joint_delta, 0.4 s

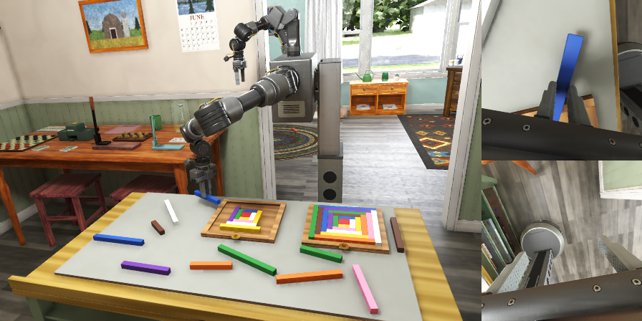R joints -24 139 38 123 -65 38 157, 414 -349 437, 0 0 -100, 0 -100 0, 110. L joints 75 64 -102 115 -70 -16 -71, 387 416 77, 0 0 -100, -49 -87 0, 18. Torso joints 781. Base. Camera -155 1640 711, 27 -90 -35, -96 -26 -8

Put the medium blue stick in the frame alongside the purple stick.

L487565492541520482296490 B500500500
